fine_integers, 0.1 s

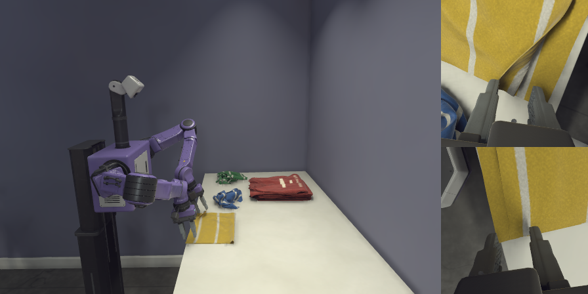R 354 -152 836, 18 0 -98, 98 0 18, 34. L 387 113 836, 40 0 -91, -91 1 -40, 36. Base. Camera 528 -1280 1456, -2 98 -21, 100 2 -3
35386,-15238,83626,21308,21229,1883,3441,38656,11304,83591,-19860,19993,-4235,3558,0,0,0

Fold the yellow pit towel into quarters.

34560,-15239,85526,21684,21608,1111,4140,36963,11393,85726,-20448,20606,-3181,4558,7,0,-4
